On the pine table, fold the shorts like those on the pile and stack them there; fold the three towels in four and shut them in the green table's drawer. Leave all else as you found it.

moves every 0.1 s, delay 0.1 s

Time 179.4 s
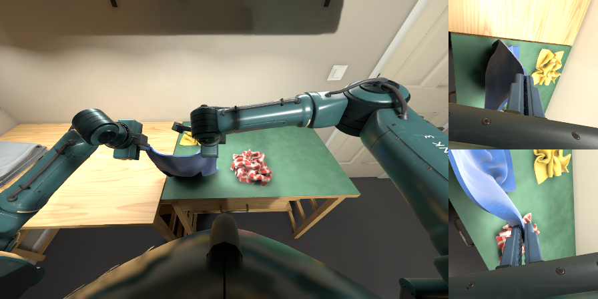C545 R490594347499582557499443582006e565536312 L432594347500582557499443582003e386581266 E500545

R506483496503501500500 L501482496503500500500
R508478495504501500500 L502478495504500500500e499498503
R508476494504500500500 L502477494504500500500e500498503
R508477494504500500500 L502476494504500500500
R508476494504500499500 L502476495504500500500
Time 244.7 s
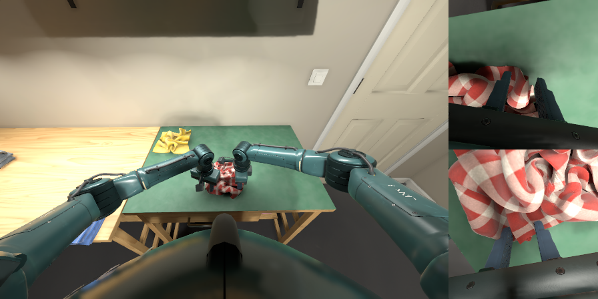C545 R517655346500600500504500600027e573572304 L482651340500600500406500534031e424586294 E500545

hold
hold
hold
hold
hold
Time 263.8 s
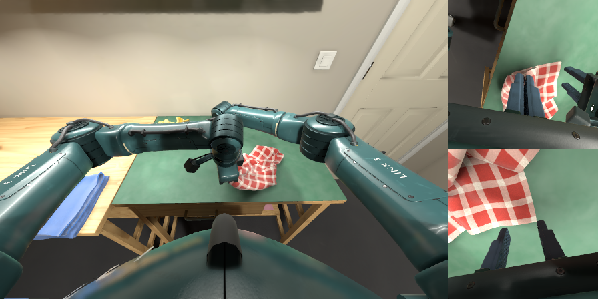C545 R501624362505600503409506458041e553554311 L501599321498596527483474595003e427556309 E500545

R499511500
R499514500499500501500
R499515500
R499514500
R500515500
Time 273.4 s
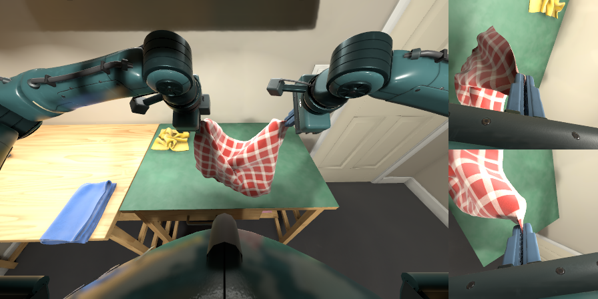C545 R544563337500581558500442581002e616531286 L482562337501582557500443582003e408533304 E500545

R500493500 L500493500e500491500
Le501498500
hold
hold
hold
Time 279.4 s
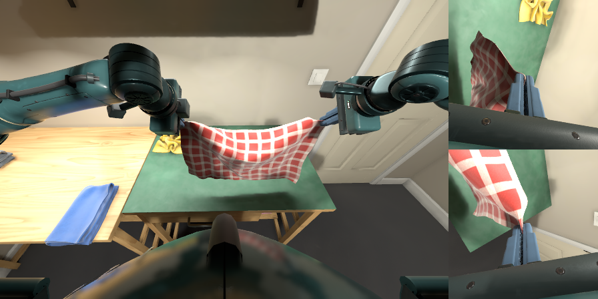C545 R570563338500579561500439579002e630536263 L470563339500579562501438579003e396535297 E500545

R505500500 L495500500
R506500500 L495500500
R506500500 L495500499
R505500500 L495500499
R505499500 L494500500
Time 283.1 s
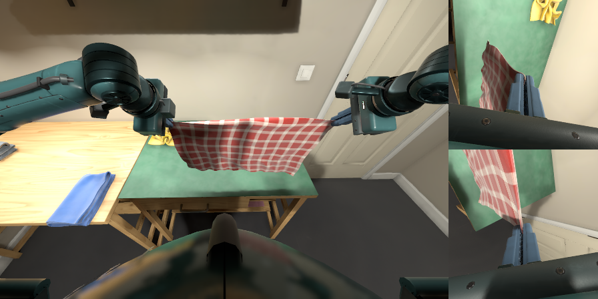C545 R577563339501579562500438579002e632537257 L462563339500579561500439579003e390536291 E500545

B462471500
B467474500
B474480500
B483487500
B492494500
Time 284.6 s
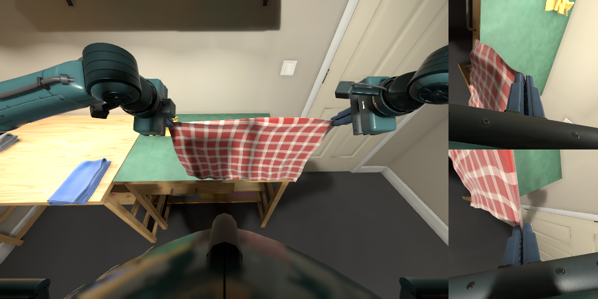C545 R577563338501579562500438579002e632537257 L462563339500579561500439579003e390536291 E500545

hold
hold
hold
hold
R500505500 L499505500
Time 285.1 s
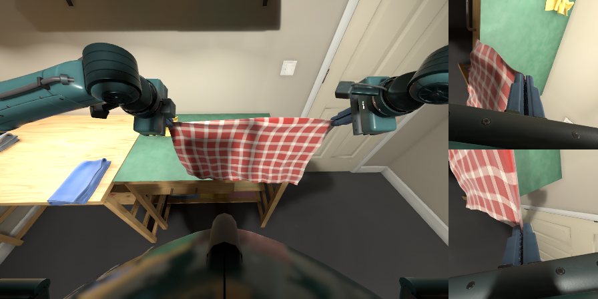C545 R577563338501579562500438579002e632537257 L462563339500579561500439579003e390536291 E500545

R500510500 L500511500
R500516500 L500517500
R500521500 L500521500
R499524500 L500523500
R499524501 L500524500
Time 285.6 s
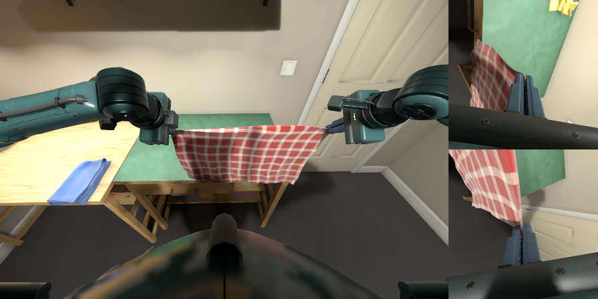C545 R577572339501579562500438579002e632539256 L463572339500579561500439579003e389541291 E500545

R500523501 L499524500
R500523500 L500523500
R499523501 L500523501
R499523501 L500523501
R500523502 L500523501
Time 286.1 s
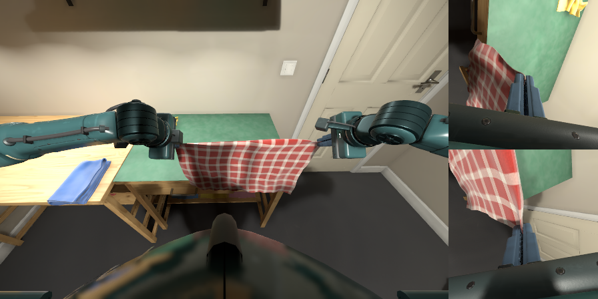C545 R576585339501579562500438579002e632542256 L463585339500579561500439579003e389548290 E500545

R500523502 L500523502
R500521505501500501500 L500521506501500500500
R500519510 L499520510502500500500
R500517515502500500500 L499517515502500500500e502504501
R500513519 L500513519502500500500
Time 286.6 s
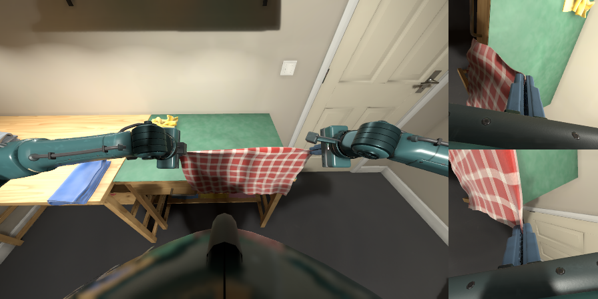C545 R576597344500578563501437578002e631545259 L462597344500578563500437578003e390553290 E500545

R500510521502500500500 L500509520502500500500
R500508522502500500500 L500509521502500500500
R500507522502500500500e494501515 L500508522502500500500
R501506522502500500500 L500506523503500501500
R501504523503500500500 L500505523
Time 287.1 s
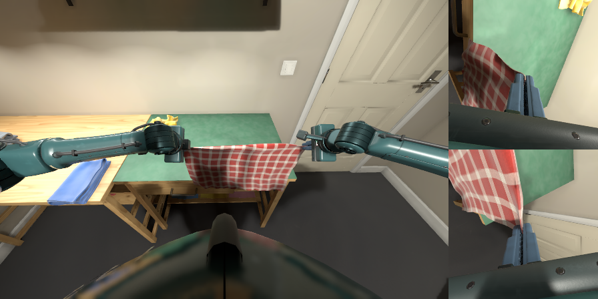C545 R576601356500576565500435576002e628547267 L463602356500575566500434575003e393555292 E500545

R500505522 L500505522502500500500
R500504522503500500500 L500504522503501499500
R500504523504500500500 L499504523504501500500
R500503523503500500500 L499503523504500500500
R501503524503500500500 L500503523503500500500
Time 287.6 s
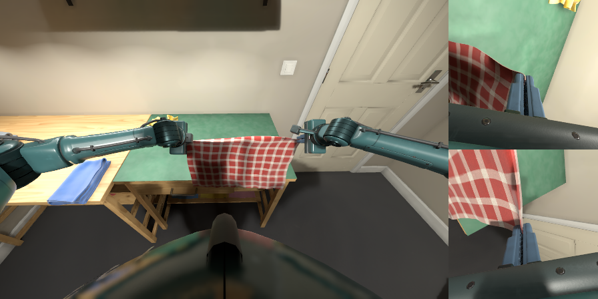C545 R576604369500572569500431572002e624550274 L463604369500572570500430572003e397557295 E500545

R501502524504500500500 L500502524503500500500
R500502523504500500500 L500502524503500500500
R500502523503500500500 L499502524504500500500e510499507
R500501523503501499500 L500501522504500500500
R500500517 L500499517
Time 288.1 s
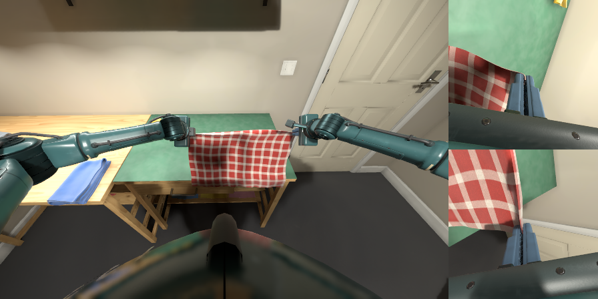C545 R576605382500568573500427568002e618553281 L463606382500568574500426568003e402557298 E500545

R501500510501500500500 L500500510501500500500
L499499505
R500499501501500500500
hold
hold
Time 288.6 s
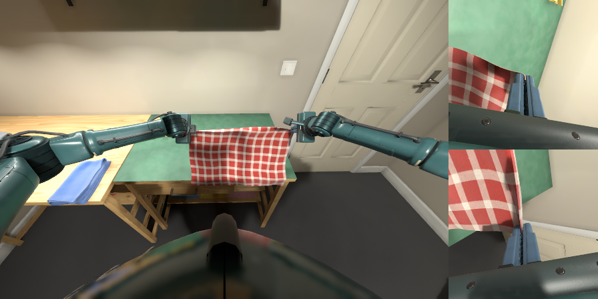C545 R576605385500567574500426567002e617553283 L463605385500567574500426567003e403557299 E500545

hold
hold
hold
hold
hold
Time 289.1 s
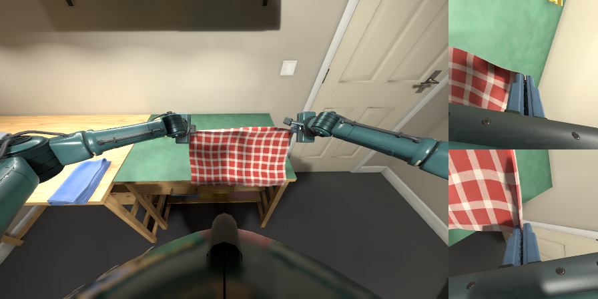C545 R576605385500567574500426567002e617553283 L463605385500567574500426567003e403557299 E500545

hold
hold
hold
hold
hold
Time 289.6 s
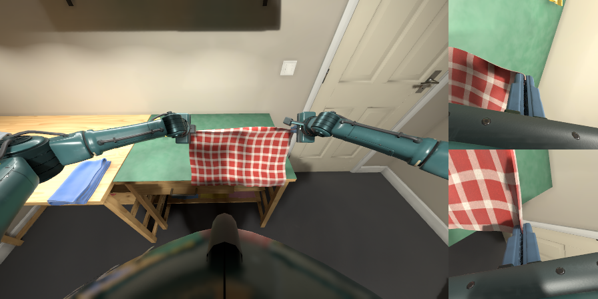C545 R576605385500567574500426567002e617553283 L463605385500567574500426567003e403557299 E500545

R500500504 L500500504
R500500509 L500500509
R500501514 L500501514
R501502517 L500502518501500500500
R500504518 L499504519
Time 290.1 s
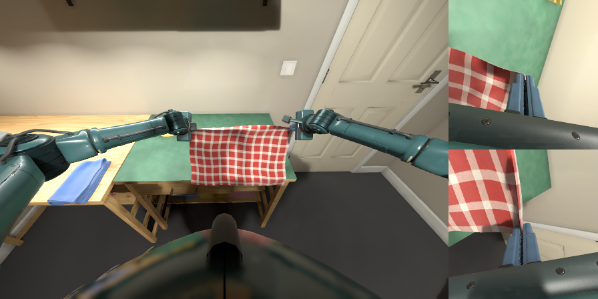C545 R576606390500567574500426567002e614554286 L463606391500567574500426567003e406558301 E500545

R500506518 L499506517
R501506513 L500505512
R501504507 L500504507
hold
hold
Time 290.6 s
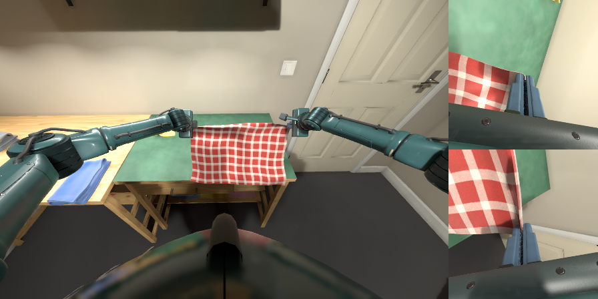C545 R576608396500567574500426567002e610555290 L463608397500567574500426567003e410559303 E500545

R500500500
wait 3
R501500500
R501500501
hold
hold
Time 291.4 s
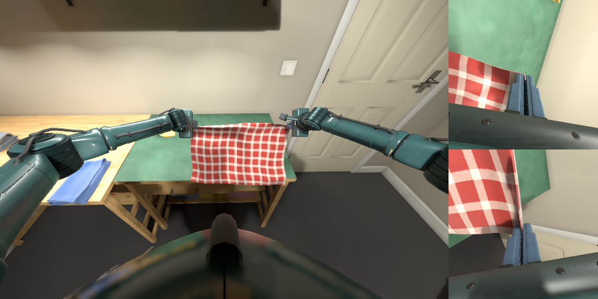C545 R576609397500567574500426567002e609555290 L463608397500567574500426567003e410559303 E500545

hold
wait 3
R501500503 L499501502
R500501506 L499502505
R500503510 L500503507500500501500
R500504513 L500504509
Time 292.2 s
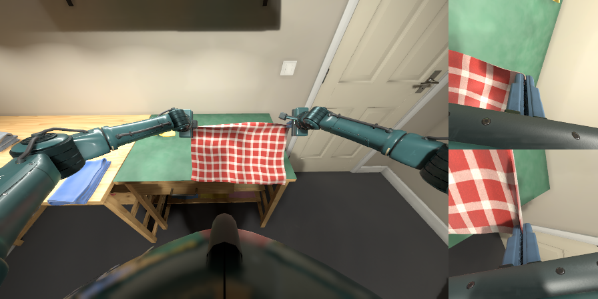C545 R576609399500567574500426567002e607555292 L463609398500567574500426567003e412559303 E500545

R501504514 L499504509
R500504514 L499505509
R500505514 L499505509
R501506514 L500505508
R501506513 L500505508
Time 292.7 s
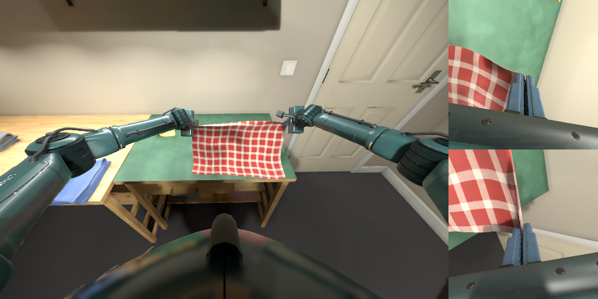C545 R576612407500567574500426567002e600557297 L463612403500567574501426567003e416560305 E500545

R500506512 L500506508
R500504509 L500505506
R501503506 L499503504
hold
hold
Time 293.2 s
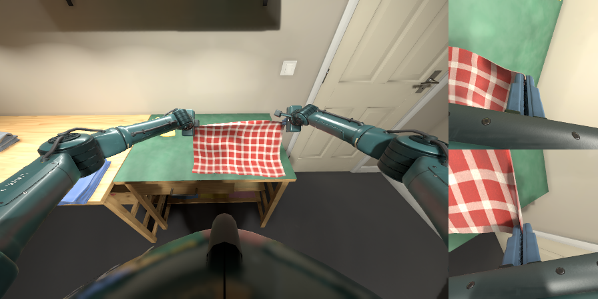C545 R576614411500567574500426567002e595558300 L463614406500567574501426567003e420561306 E500545

hold
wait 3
R500504498 L500503501
R500509496500500500500e502500499 L499508503500499500500
R500514493 L499512503
R500516490499500500500 L500515502499500500500
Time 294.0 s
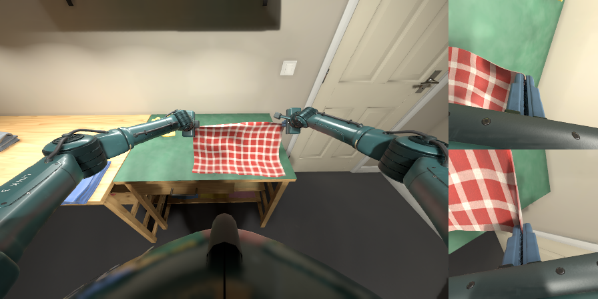C545 R576617410500567574500426567002e596559300 L462617407500567574500426567003e421563306 E500545

R500518486498500500500 L500516501498500500500
R500517485498500500500 L499515499498500500500
R499516484498500500500 L499514494498500500500
R499513483497500500500 L499513490497500500500
R499512481496500500500 L498512488496500500500
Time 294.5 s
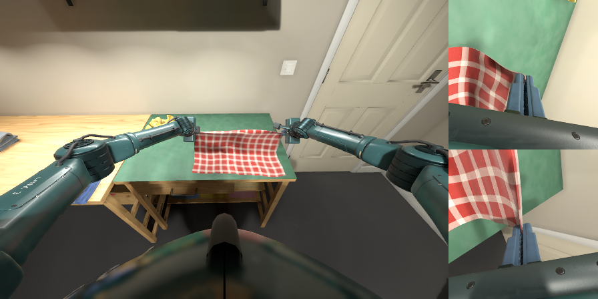C545 R576626401500570571500429570002e600562296 L462625405500570571500429570003e423566305 E500545

R499512481496500500500 L498512486496500500500e493500498
R499512481496500500500 L498512484496500500500
R500512480495500500500 L499511483495500500500
R500511480494500500500 L499512482495499500500
R500511480494500500500 L499511481495499500500
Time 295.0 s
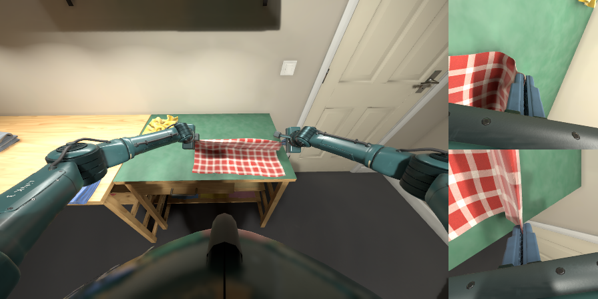C545 R575633390500576565500435576002e605563291 L462632396500576565500435576003e419567303 E500545

R499511480495500500500 L499511481494500501500
R500512480495500500500 L499511481494500501500
R500513481494500500500 L499512481494500500500
R500513481494500500500 L499513482494500500500
R499513481494500500500 L499514482494500500500
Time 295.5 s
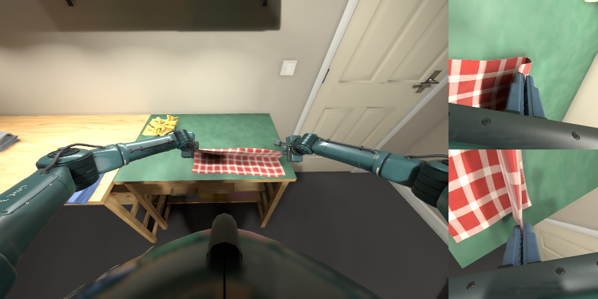C545 R575640379499582557500443583002e609564288 L461639386499583556500444583003e415569301 E500545

R499514481493500500500 L499514482493500500500
R500516482493500500500 L499515483493500500500
R500517484493500500500 L499517484493500500500
R500518485491500500500e496501504 L500519485492500500500
R500518488491500500500 L500518487491500500500
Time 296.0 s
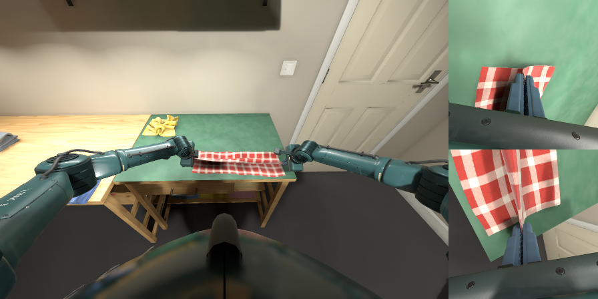C545 R575649369499590544500456590002e609565287 L461648377500590545500455590003e414571299 E500545

R500514492493500499500 L499514491493500500500
R500510494 L500509495496500500500
R500504498498501500500
hold
L499500500
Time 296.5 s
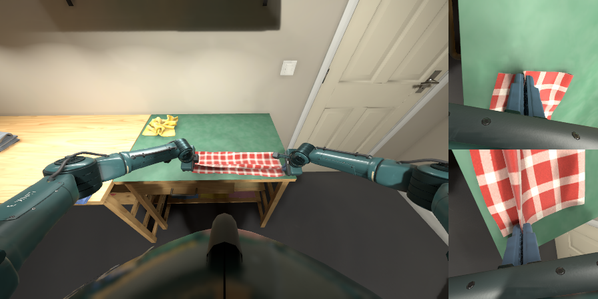C545 R575653367500593538501462593002e607566289 L461652374500592538500462592003e416573299 E500545

hold
hold
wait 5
R501501499501500500500 L500500500
L501501500501500501500
R501503499502500500500 L502503499502500501500
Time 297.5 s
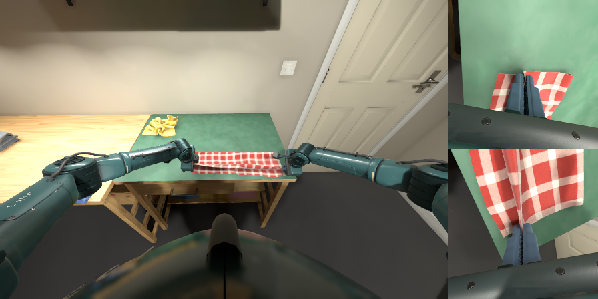C545 R575653367500592539500461592002e607566288 L461652374500592539500461592003e416573299 E500545

R501503499503500499500 L502504498502500500500
R501503499503499499500 L502503498502500500500e499499500
R501503499503499500500 L502503498503500500500
R501503499 L502503498
R500501500501500500500 L501502498501500500500
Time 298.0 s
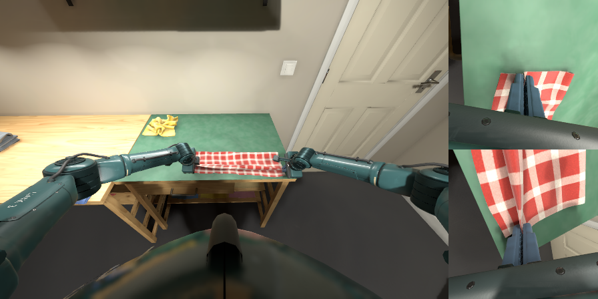C545 R575655366500590544499456590002e608567287 L462653373499590543500457590003e415573299 E500545

R500501500 L501502499
hold
L501502499
hold
R500500500499500500510 L501502499498500500510
R501500499495500500507 L501502497494500500507
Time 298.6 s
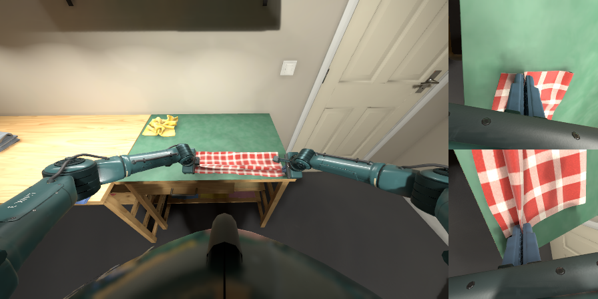C545 R575655366500590543499457590007e608567287 L462654373499590543500457590005e415574299 E500545

R500501498491500500508 L501503497491500500510
R499500497490500500500 L500500498490500500500
R499500496489500500507 L500500497489500500511
R500500496489500500500 L500499496489500500500
R500500497489500500506 L500499496489500500506
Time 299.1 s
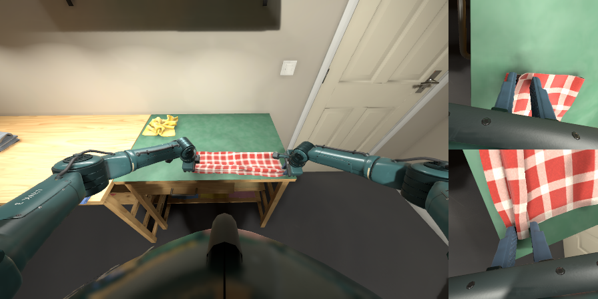C545 R575655364500597526499474597021e604566291 L462654371499597525500475597022e421573301 E500545

R500500496489500500500 L500499497489500500500
R500499496490500500507 L501499497490500500506
R500499496494500500500 L500500496494500500500
R499500497498500500506 L500500496498500500506
R500501496 L500500496
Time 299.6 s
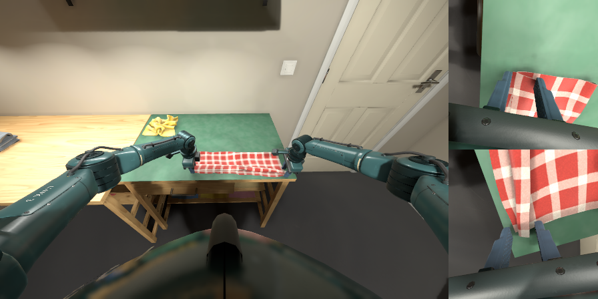C545 R575655362500599512499488599040e600566294 L462654369499599511500489599040e425572303 E500545

R501501496 L500501497
L499501498
hold
hold
hold
R499498500 L500498500
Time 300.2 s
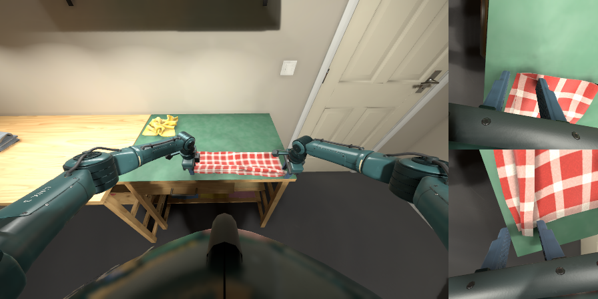C545 R575655361500599512499488599040e601566293 L462654368499599511500489599040e424572303 E500545

R499496500 L500495501
R500494501 L500492501
R500492501501501500500 L501490501
R500491501 L501490501500500499500
R500492501500500500503 L501490502500500499505
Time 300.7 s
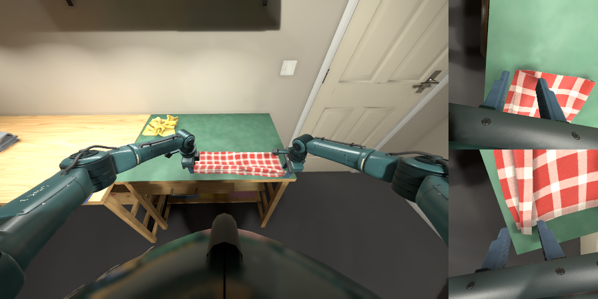C545 R575652362500599513500487599040e603565293 L462650368500599512500488599040e423571303 E500545

R499493503 L500492504
R499494505 L501494507500500500507
R499496506 L501495509
R499497505 L501497509
R499498504 L501499507
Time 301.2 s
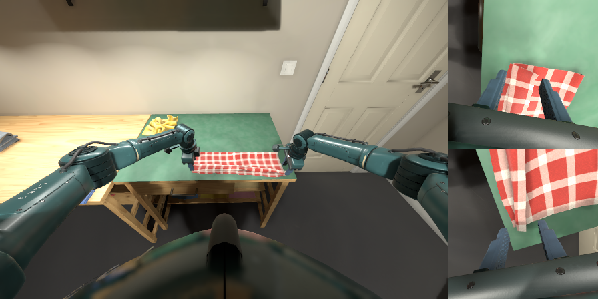C545 R575649364500599512500488599043e602564294 L463647372500599512500488599049e425569304 E500545

R499499503500501500503e497497503 L500499505
Re499497501
R500500501500500500500
hold
hold
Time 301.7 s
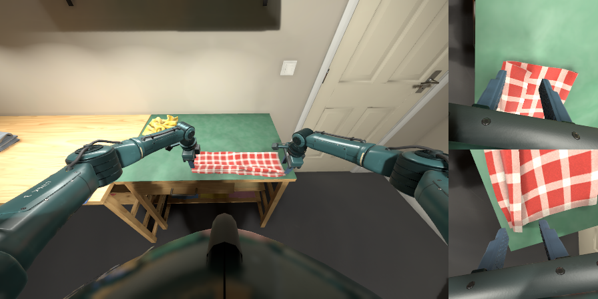C545 R574648365500599512501488599046e601563295 L463646373500599512500488599049e427569305 E500545

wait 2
R500500499
R500500498 L500500498 B502500500
R501500497 L500500497 B503500500
R500501496 L500501496 B504500500
R500501495 L500501495 B505500500
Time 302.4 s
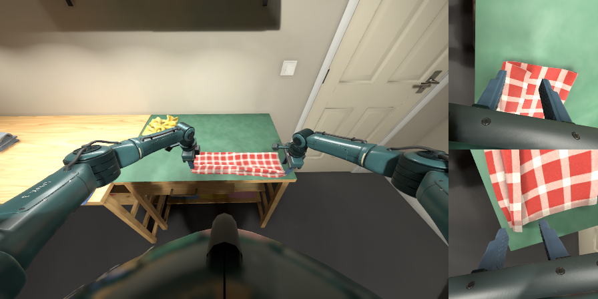C545 R574649364500599512501488599046e602563294 L463647372500599512500488599049e425569304 E500545

R500500494 L500500494 B506500500
R500500493 L500500493 B507500500
R499500491 L500500491e490497498 B509500500
R499500490 L500500490 B510499500
R500500490 L499500490 B511499500
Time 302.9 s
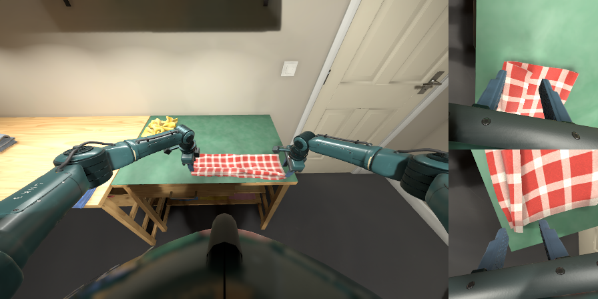C545 R574649359500599512501488599046e605563292 L463646368500599512500488599049e421568303 E500545

R500500489 L500501488 B512499500
R500500488 L499501487 B513500500
R499500487 L499500487 B513500500
R499500486 L499500486 B514500499
R499500485 L500500485 B515499499
